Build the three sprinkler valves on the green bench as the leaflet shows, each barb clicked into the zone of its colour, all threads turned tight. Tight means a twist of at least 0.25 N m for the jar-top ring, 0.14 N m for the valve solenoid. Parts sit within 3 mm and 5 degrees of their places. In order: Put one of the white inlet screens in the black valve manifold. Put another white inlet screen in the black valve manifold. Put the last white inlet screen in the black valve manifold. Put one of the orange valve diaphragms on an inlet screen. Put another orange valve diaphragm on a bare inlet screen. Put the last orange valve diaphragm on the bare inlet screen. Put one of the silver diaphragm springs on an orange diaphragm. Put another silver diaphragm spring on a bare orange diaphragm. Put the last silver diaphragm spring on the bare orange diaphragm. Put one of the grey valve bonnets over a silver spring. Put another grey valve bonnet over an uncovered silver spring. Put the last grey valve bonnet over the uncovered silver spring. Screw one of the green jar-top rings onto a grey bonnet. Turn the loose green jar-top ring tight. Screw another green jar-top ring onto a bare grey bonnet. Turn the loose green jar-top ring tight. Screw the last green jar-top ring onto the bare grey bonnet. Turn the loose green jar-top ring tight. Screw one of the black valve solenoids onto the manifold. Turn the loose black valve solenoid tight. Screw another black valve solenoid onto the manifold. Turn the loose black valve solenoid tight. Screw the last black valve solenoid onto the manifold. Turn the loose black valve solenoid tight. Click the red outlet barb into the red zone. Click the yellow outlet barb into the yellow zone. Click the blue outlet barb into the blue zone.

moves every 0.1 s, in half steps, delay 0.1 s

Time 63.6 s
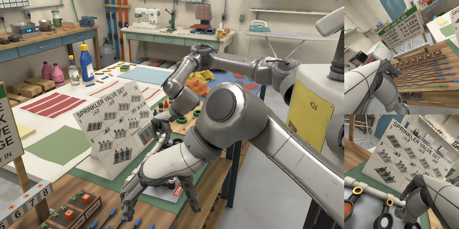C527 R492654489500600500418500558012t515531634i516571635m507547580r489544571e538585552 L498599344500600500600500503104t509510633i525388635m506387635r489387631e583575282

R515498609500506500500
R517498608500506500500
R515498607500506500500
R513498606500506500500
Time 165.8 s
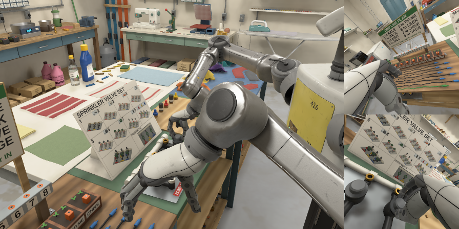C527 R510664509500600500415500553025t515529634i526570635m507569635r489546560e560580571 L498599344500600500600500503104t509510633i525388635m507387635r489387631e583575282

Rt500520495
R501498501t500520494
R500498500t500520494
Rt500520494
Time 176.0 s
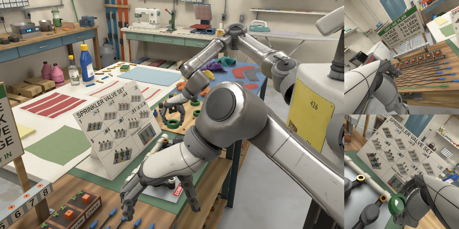C527 R504654521500600500402500522049t513518634i526583636m506583635r489547560e580567579 L498599344500600500600500503104t509510633i525388635m507387635r489387631e583575282

R479498399499474501500t501532492
R477498398499472501500t501532492
R477498400500472500500t501532492e422520458
R477498400500474500500t501532492e422516453
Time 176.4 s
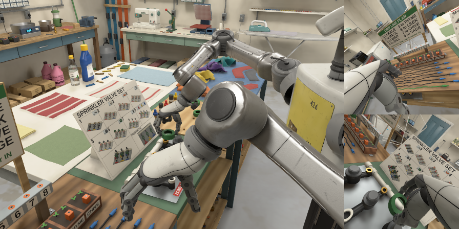C527 R498654498500600500400500501049t513518634i526583636m506583635r489547560e564573573 L498599344500600500600500503104t509510633i525388635m506387635r489387631e583575282

R479498399499474501500t501532492
R480498400499472501500t501532492
R479498402499472501500t501532492
R479502402499474501500t501532492
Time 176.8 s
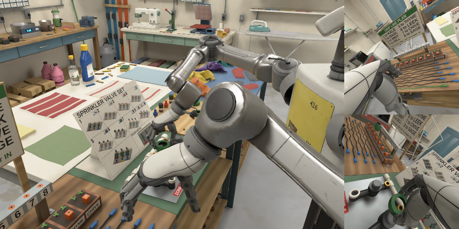C527 R493654476500600500402500481049t513518634i526583636m506583635r489547560e548577562 L498599344500600500600500503104t509510633i525388635m507387635r489387631e583575282

R479506405499474501500t501532492
R483512417499478501500t501532492
R486520436499482501500t501532492
R494530464499490501500t501532492
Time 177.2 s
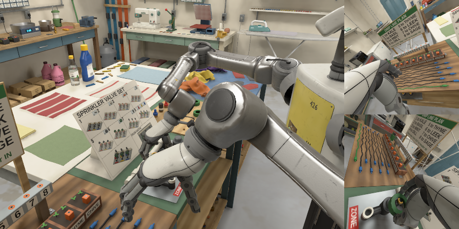C527 R488656456500600500407500463049t513518634i526583636m506583635r489547560e535581548 L498599343500600500600500503104t509510633i525388635m507387635r489387631e583575282

R499534487499496501500t501532492
R503522500t501532492
Rt501532492
R503500503t501532492
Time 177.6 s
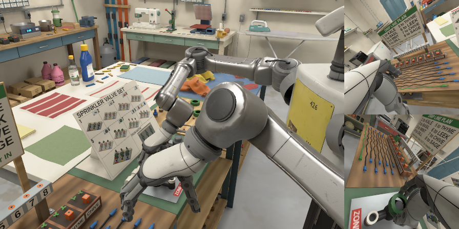C527 R488662452500600500408500460049t513518634i526583636m506583635r489547560e532586544 L498599344500600500600500503104t509510633i525388635m506387635r489387631e583575282

Rt501532492
Rt501532492
Rt501532492
R503498503t501532492
R503498506t501532492
Rt501532492
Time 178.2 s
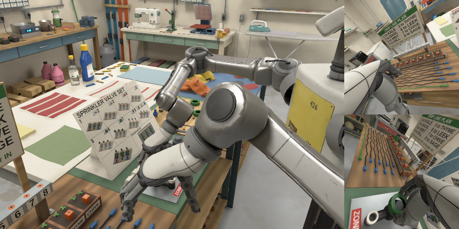C527 R488662452499600500408499460049t513518634i526583636m506583635r489547560e532586545 L498599343500600500600500503104t509510633i525388635m507387635r489387631e583575282

Rt501532492
Rt500532492
Rt500532492
R501500501t500532492
R501502504t500532492
R501506504t500532492
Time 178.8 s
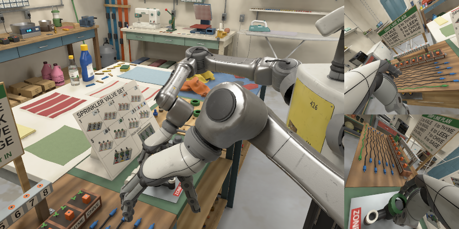C527 R488662453499600500408499460049t513518634i526583636m506583635r489547560e532586545 L498599343500600500600500503104t509510633i525388635m506387635r489387631e583575282

R503512503t500532492
R503514500t500532492
R501514501t500532492
R501512501t500532492
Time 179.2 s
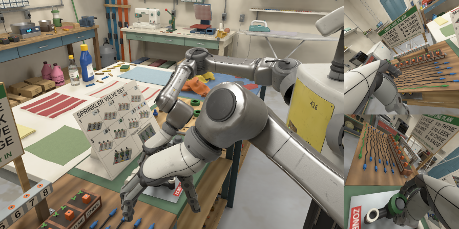C527 R488665453499600500408499460049t513518634i526583636m506583635r489547560e532588545 L498599344500600500600500503104t509510633i525388635m507387635r489387631e583575282

Rt500532492
Rt500533492m501485496
Rt500533492
Rt500533492
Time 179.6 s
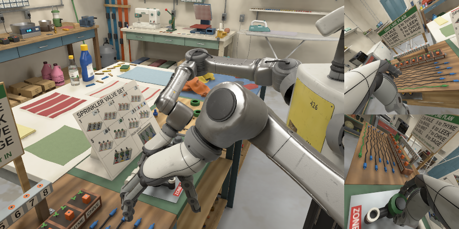C527 R487666453499600500408499460049t513517634i526583636m507582635r489547560e532589545 L498599344500600500600500503104t509510633i525388635m507387635r489387631e583575282

R504500502500524500500t500533492
R504500502499566499500t500533492i497484497e474518458
R504500502499594499500t500533492
R504500499500604500500t500533492
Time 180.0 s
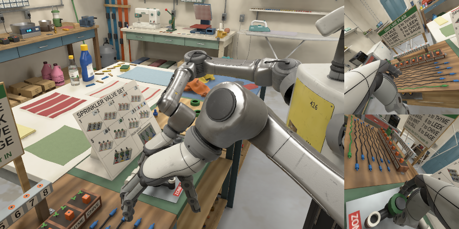C527 R488666454500600499400500492049t513517634i526583636m508583635r489547560e528592538 L498599344500600500600500503104t509510633i525388635m507387635r489387631e583575282

R504500499501604499500t500533492
R506500500501604499500t501533492e460516403
R506502500503604497500t501533492e459476396
R506502500503604497500t501533492e465454399
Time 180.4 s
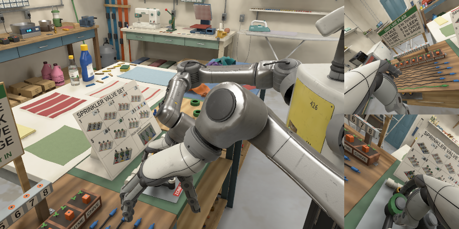C527 R488666454500600498418501557049t513517634i526583636m508583635r489547560e521596524 L498599343500600500600500503104t509510633i525388635m507387635r489387631e583575282

R506500500501604499500t501533492e473452402
R506500500501604499500t501532492e481454416
R506500500500604497500t501533492e488460426 Le494502503
R504500499499604499500t501533492e493468438 Le496502501
